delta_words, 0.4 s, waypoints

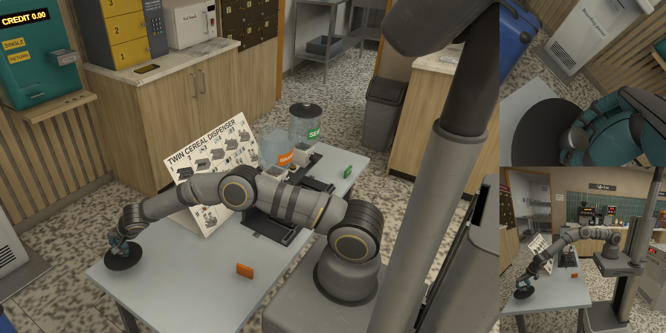R -395 817 727, 0 100 0, -81 0 59, 20, tips 13 22 104, 18 55 106, 4 54 105. Base. Camera 887, -1 57 82, 100 1 0

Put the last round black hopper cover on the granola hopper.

R right 78 up 127 away 36 cw 7 close 15t503521493i499486495m500495498 B500500500
